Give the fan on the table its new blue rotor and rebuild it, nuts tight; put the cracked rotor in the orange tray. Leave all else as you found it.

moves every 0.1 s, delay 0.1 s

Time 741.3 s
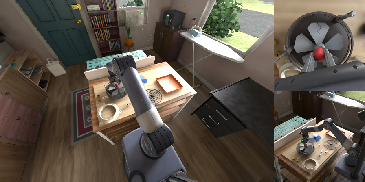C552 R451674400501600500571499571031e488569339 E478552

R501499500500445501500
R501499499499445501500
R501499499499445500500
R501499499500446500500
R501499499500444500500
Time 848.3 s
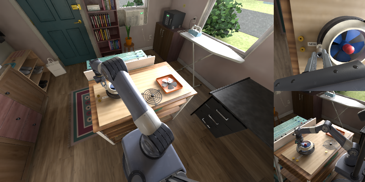C552 R426663389500600500575500566019e477568332 E478552

R501511500
R501511500
R501508500
R501505499
R501503499
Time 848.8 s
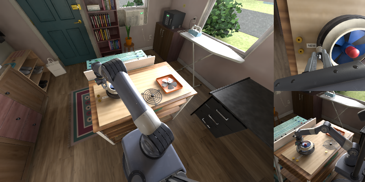C552 R426668389500600500575500566019e477571333 E478552

hold
hold
hold
R501502499
R501501499
R501500499500500500516
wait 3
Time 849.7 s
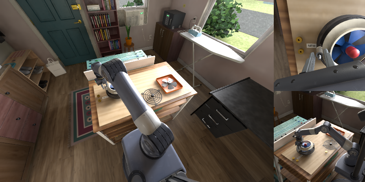C552 R426669389500600500575500566033e476571333 E478552

R501497499
R502489499
R503479499500501500510
R509472499500502500500
R518471499500503500500
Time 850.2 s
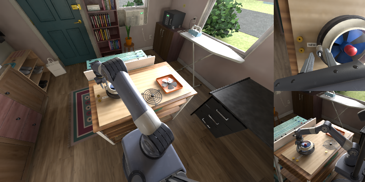C552 R426664389500600500575500566037e477569332 E478552

R534479499500506500500
R547490498500508500500
R555496497500510500500
R557498497500511500500
R557499497500511500500
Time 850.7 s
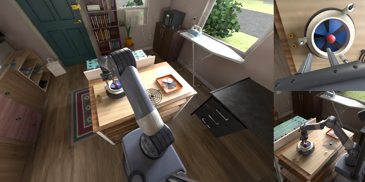C552 R446656389500600501583500556045e489556328 E478552

R557499497500510500500
R558499497500510500500
R558499497500511499500
R557499497500511499500
R556500497500511500500
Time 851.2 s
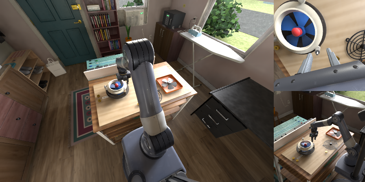C552 R477656388499600501592500538045e505547326 E478552

R557503497500511500500
R554507498500510499500
R553515497500510499500
R550522497500511500500
R548528498500511500500
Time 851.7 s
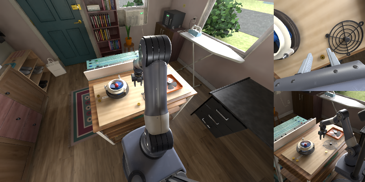C552 R506659387500600501598500519045e518544326 E478552

R546531498500510499500
R547532498500510499500
R545532498500511500500
R540532497500510500500
R533531497500507499500
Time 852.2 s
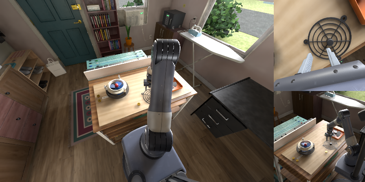C552 R532676387499600500600501499045e530551335 E478552

R520523499500504499500
R509515499
R502507499501501500500
hold
hold
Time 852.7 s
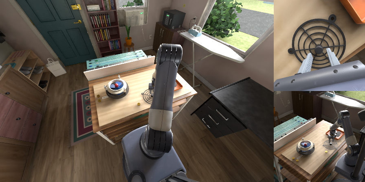C552 R541687386500600500600500491045e536557341 E478552

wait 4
R499500500
hold
hold
hold
R500504499
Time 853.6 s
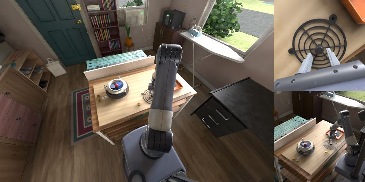C552 R541688386500600501600500491045e536558341 E478552

R500509499500501500500
R500513500
R500515500
R500514499
R500510499
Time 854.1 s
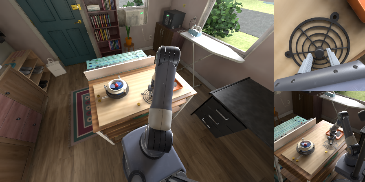C552 R541694386500600500599500490045e536561344 E478552

hold
R500501499
R500499499500500500494
hold
R500499500500500500494
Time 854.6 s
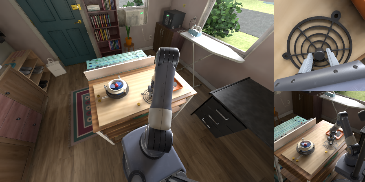C552 R541696386500600501599500490042e537563346 E478552

R500500500500500500494
R500500499500500500494
R500499499500500500494
R500499499500500500494
hold
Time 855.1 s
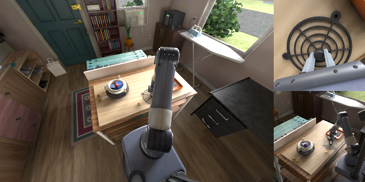C552 R541696386500600500599500490029e536563346 E478552

hold
R500499499500500500494
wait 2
R500492500
R500484500
R500475499
R499467499
R494463501500498500500
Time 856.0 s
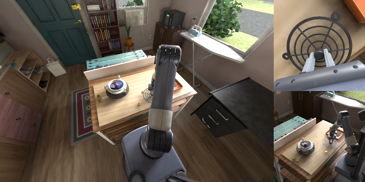C552 R541688386500600500599500490028e536559342 E478552

R486462502500496500500
R475463503500493500500
R467462505500491500500
R462460506500490500500
R461461506500490500500
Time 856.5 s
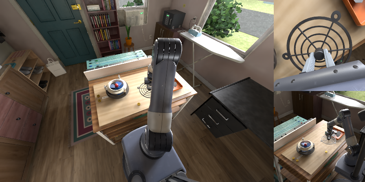C552 R529668388500600500600500501028e529548332 E478552

R459465506500490500500
R457472506500490501500
R455481507500490501500
R451488508501490500500
R449495508500490500500
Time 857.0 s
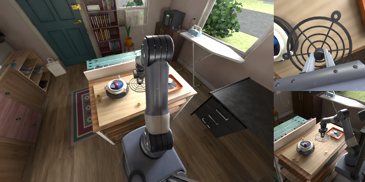C552 R505654392500600500598500520028e519544326 E478552

R448498507500490501500
R446499508500490501500
R447499508500490500500
R447499508501490500500
R448499508501490501500
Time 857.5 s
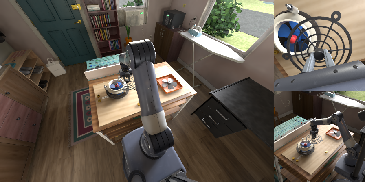C552 R476653396501600500592499539028e505549329 E478552

R450498508500490501500
R453498507500491501500
R465498505500494500500
R479498503500496500500
R491498501
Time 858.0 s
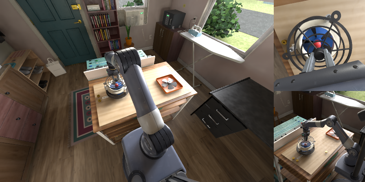C552 R452653399501600500585500552028e493559333 E478552

hold
hold
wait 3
R502498499
R503498499
hold
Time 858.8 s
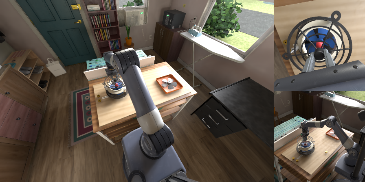C552 R451653400500600500585500553028e491560334 E478552

hold
hold
R501501500
R500504500
R500507499
R501509499
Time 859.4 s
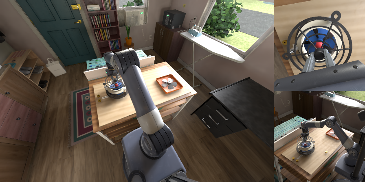C552 R451655400500600500585500553028e491561334 E478552

R501511499
R501511499
R501511499
R501510500
R501508500
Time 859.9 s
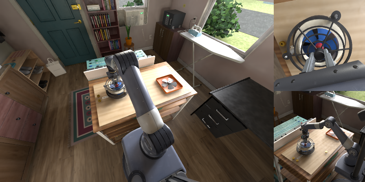C552 R451662400500600500585500553028e490563336 E478552

R501505500
R501502499501500500500
R501500499
hold
hold
R501501499500500500516
